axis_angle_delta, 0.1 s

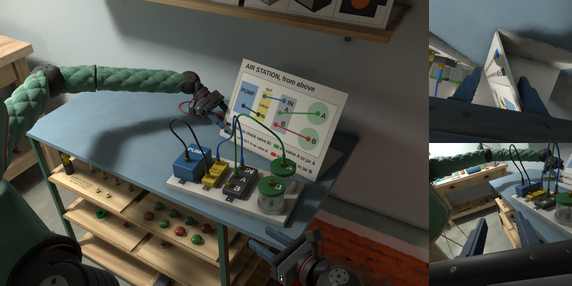R 471 -376 177, 13 98 -12, 99 -13 0, 45. L 926 102 66, 4 -85 -53, 100 5 0, 61. Base. Camera -58 -732 941, 59 54 -60, 65 -76 -5

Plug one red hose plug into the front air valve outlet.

right position: 0.0 0.0 0.0
left position: -1.5 -0.2 0.0; rotation: 0.05 0.05 1.00 1.0; gripper: 6.1
base: 0.0 0.0 0.0
